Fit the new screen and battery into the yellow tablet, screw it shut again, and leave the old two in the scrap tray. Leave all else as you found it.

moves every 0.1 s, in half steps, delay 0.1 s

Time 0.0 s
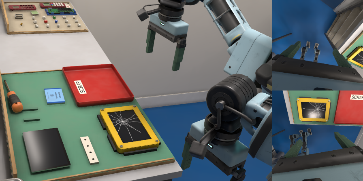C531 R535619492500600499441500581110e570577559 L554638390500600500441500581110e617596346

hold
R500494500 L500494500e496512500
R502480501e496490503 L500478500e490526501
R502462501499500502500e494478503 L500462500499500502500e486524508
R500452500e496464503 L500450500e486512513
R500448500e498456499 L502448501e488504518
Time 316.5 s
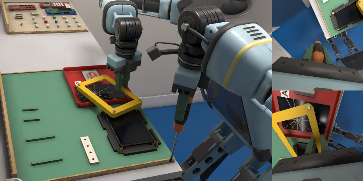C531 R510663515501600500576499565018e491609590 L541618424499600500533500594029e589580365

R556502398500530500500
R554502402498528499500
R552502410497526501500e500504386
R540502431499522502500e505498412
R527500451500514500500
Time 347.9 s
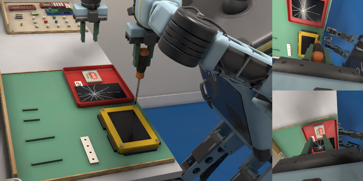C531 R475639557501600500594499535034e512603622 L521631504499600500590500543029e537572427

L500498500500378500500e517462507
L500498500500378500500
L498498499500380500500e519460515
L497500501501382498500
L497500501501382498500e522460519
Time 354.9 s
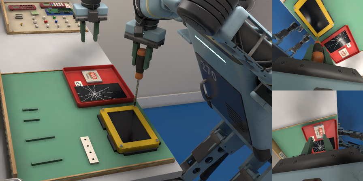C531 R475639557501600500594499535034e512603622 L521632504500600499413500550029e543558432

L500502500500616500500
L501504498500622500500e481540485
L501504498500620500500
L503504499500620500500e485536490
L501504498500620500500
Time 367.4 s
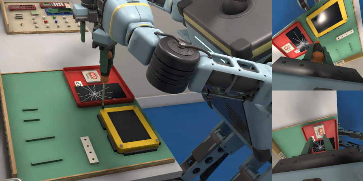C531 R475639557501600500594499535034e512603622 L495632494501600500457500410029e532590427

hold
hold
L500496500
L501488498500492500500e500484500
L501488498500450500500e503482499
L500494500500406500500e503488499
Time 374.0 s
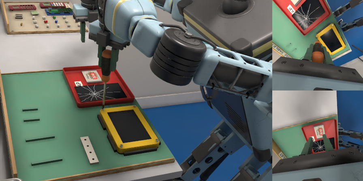C531 R475639557501600500594499535034e512603622 L496631494500600501588500452029e533583426

L500498500500380500500e506476501
L500500500500380500500
L500498500500382500500
L499500502500380500500e506478506
L497498501498380499500
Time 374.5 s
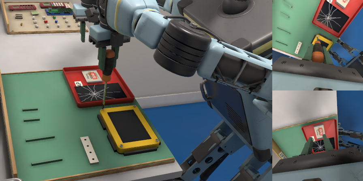C531 R475639557501600500594499535034e512603622 L496630494499600501581500558029e535578426

L498498499500380500500e507476508
L500500500500380500500
L500500500500380500500e510474508
L498498499500380500500
L498498499500380500500e510472510
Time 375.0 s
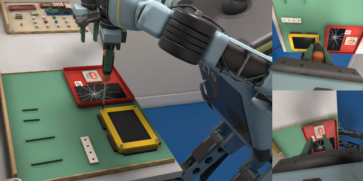C531 R475639557501600500594499535034e512603622 L496631494499600499472500596029e537572428

L501500498501380498500
L500498500500386500500e511472513
L500500500500424500500
L500500500500472500500
hold
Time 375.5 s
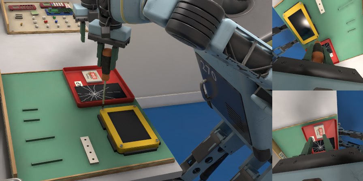C531 R475639557501600500594499535034e512603622 L495630494500600499404500529029e539565431

L498498499500500500500
L500500500
L500506500
L500514500500506500500
L500512500500544500500
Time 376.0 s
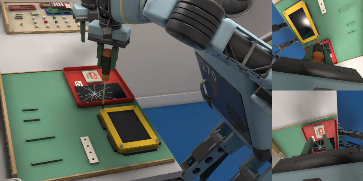C531 R475639557501600500594499535034e512603622 L495631494500600499404500527029e539565431

L502506501500590500500e491522491
L502502501500614500500
L502502501500622500500e491526488
L500504500501620498500
L503504499501620498500e491526491
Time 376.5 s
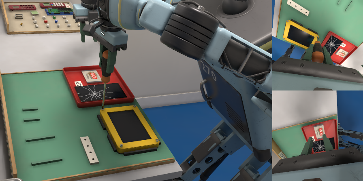C531 R475639557501600500594499535034e512603622 L495632494498600499451500587029e537571429

L503504499500620500500
L503504499500622500500e492524493
L503504499499620497500
L503504499499620497500e493524496
L503504499498622499500
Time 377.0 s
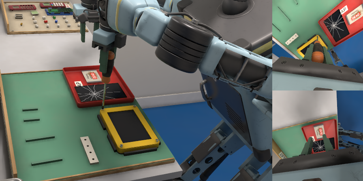C531 R475639557501600500594499535034e512603622 L496632494498600501548500588029e535577426

L503504499500622500500e494520499
L501504498499620497500
L501504498498620499500
L503504499498620499500e495520502
L502504496500620500500
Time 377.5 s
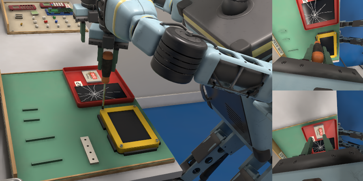C531 R475639557501600500594499535034e512603622 L496632494499600501599501484029e533583425

L501504498500620500500e495512504
L501504498498620499500
L500504500498620499500e495514504
L501504498498620499500
L501504498501620498500e496508503
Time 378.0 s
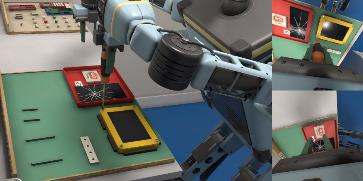C531 R475639557501600500594499535034e512603622 L496632494500600501529500404029e532587426

L501504498501616498500
L502496501498576499500
L502490501498524499500
L503488499501460498500
L501494498501408498500e505490496
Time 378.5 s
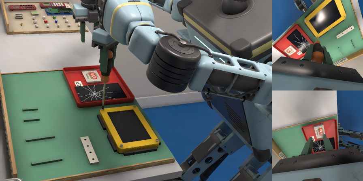C531 R475639557501600500594499535034e512603622 L496631494501600499453500412029e532589427

L500498500498384499500
L500498500498380499500e504486497
L499500502500380500500
L500498500499380502500e505484496
L500500500498380499500e504482500
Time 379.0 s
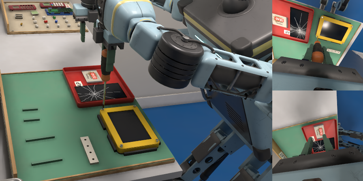C531 R475639557501600500594499535034e512602622 L496630494501600501539500408029e533586426

L500498500498380499500
L500500500498382499500e506478501
L499500502500382500500
L500498500500380500500
L500498500500378500500e506478501
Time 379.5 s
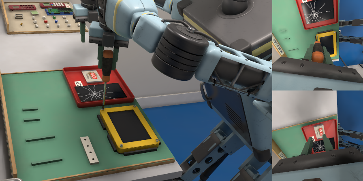C531 R475639557501600500594499535034e512603622 L496631494500600501600500505029e534581426

L500500500498380499500
L499500502500382500500e506478506
L497500501500380500500
L498498499500378500500e508474507
L498498499500378500500
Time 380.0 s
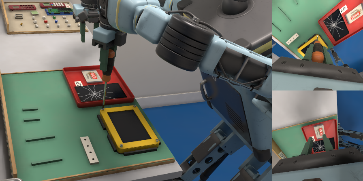C531 R475639557501600500594499535034e512603622 L496631494499600500538500592029e536575427

L500498500500380500500e510470510
L500500500501380498500
L498498499500380500500
L498498499498382499500e510474515
L501500498498386499500
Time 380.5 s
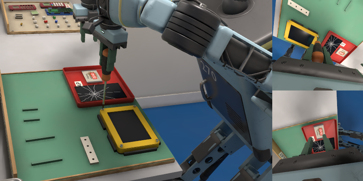C531 R475639557501600500594499535034e512603622 L495630494499600500433500574029e538569429

L500500500500426500500
L500500500500470500500
hold
hold
L500506500
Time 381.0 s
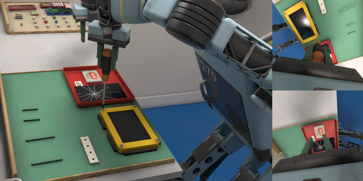C531 R475639557501600500594499535034e512603622 L495631494500600499404500527029e539565431

L500514500500508500500
L500512500500550500500e496510495
L500504500500594500500e492520489
L500502500500616500500e490528485
L503502499500620500500
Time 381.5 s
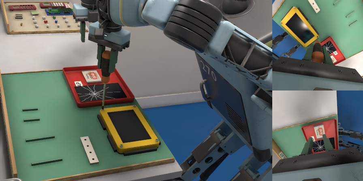C531 R475639557501600500594499535034e512603622 L495632494499600499419500559029e538568430

L503504499500622500500e491526488
L503504499501620498500
L500504500499620497500e492526493
L502504501498620499500
L503504499500620500500e493524492
